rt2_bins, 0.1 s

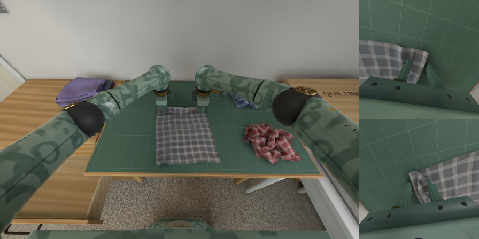R 631 -99 823, 14 1 -99, -99 1 -14, 39. L 634 79 822, 15 0 -99, 99 -1 15, 40. Base. Head 0 52. Camera 159 0 1323, 62 0 -78, 0 -100 0

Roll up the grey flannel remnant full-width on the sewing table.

0 128 128 128 128 128 128 164 128 128 128 128 128 128 163 128 128 128 128 128
